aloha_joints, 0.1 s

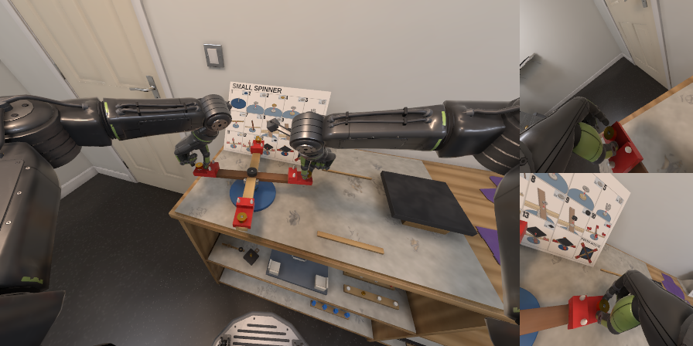R joints 110 27 -108 105 71 -92 116, 509 -127 133, 1 0 -100, 78 -62 0, 9, tips 16 29 124, 16 62 125, 7 45 63, -10 43 56, -22 42 50. L joints 107 30 -108 91 78 -107 133, 529 230 135, 1 0 -100, -21 -98 0, 19, tips 15 -23 125, 15 -71 126, 6 -44 74, -10 -40 66, -22 -39 59. Torso joints 376. Base. Head 3 44. Camera 106 5 509, 72 4 -69, 5 -100 0
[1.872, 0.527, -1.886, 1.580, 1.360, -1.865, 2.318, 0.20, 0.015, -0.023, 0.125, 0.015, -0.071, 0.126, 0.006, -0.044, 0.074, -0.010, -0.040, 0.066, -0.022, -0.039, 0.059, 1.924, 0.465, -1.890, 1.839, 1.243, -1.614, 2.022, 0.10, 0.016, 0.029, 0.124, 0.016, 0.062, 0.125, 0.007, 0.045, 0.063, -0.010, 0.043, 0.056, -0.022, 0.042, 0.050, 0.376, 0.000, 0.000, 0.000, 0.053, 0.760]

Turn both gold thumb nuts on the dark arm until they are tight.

[1.879, 0.519, -1.898, 1.571, 1.375, -1.862, 2.328, 0.11, 0.015, -0.029, 0.125, 0.015, -0.065, 0.126, 0.006, -0.044, 0.074, -0.010, -0.041, 0.065, -0.022, -0.039, 0.059, 1.926, 0.472, -1.890, 1.843, 1.239, -1.608, 2.008, 0.00, 0.016, 0.031, 0.124, 0.016, 0.060, 0.125, 0.007, 0.046, 0.063, -0.010, 0.043, 0.056, -0.021, 0.042, 0.050, 0.375, 0.000, 0.000, 0.000, 0.054, 0.760]
